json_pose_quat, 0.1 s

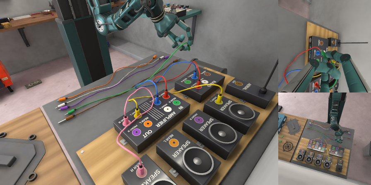R 485 174 175, 63 39 -68, 77 -42 48, 19, tips 0 29 107, 10 6 152, -11 6 152. Base. Camera 851 -366 436, -63 48 -61, 65 76 -8
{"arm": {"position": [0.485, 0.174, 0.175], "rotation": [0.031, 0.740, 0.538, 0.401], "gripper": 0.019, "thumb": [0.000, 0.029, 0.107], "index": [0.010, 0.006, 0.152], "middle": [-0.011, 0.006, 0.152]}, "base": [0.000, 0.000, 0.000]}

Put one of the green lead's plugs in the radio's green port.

{"arm": {"position": [0.509, 0.149, 0.158], "rotation": [0.110, 0.672, 0.614, 0.399], "gripper": 0.005, "thumb": [0.000, 0.029, 0.106], "index": [-0.003, -0.001, 0.144], "middle": [0.002, -0.001, 0.144]}}
